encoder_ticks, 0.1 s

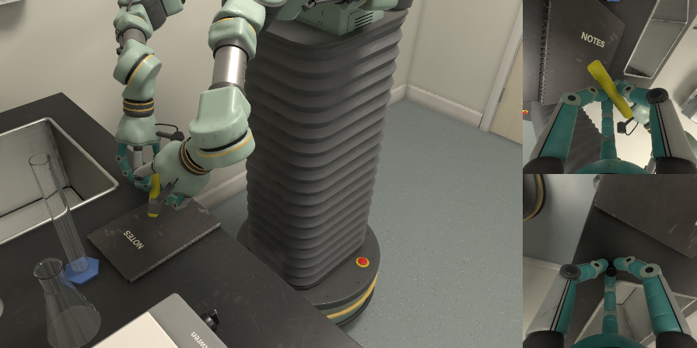R joints 77 6 -87 68 -140 91 -140, 609 34 21, 22 9 -97, 97 -6 22, 10, tips 0 -11 146, 13 7 146, -11 7 146. L joints 100 -8 127 61 -47 -110 130, 645 193 115, 13 -66 -74, 79 -38 48, 9, tips 0 19 146, 5 -8 142, -5 -8 141. Torso joints 430. Camera 930 786 648, -52 -58 -62, -74 67 -1
2923,2111,1063,2827,460,3086,452,10,0,-11,146,13,7,146,-11,7,146,3184,1958,3497,2748,1508,793,3522,9,0,19,146,5,-8,142,-5,-8,141,430

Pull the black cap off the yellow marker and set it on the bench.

2918,2111,1062,2826,458,3079,455,0,1,2,139,-8,-4,132,5,-1,136,3184,1959,3498,2747,1508,793,3523,31,0,-16,121,-24,14,111,24,14,112,430
